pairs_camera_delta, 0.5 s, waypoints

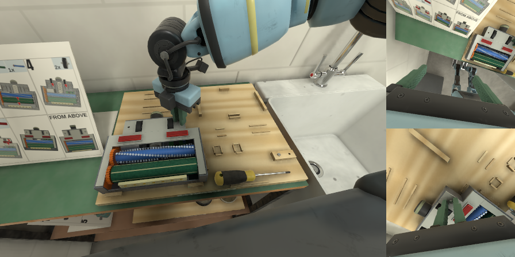R -40 -28 443, 0 62 79, 83 44 -35, 14. L -320 -12 136, 0 62 79, 98 -16 13, 110. Base. Head -12 52. Camera 411, 0 -62 -79

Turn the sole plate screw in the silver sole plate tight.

R: position x=+0 y=+0 z=+1 rotation rx=+0.0 ry=-38.6 rz=-49.3 | L: position x=+0 y=+0 z=+0 | base forward=+0 left=+0 turn_left=+0.0
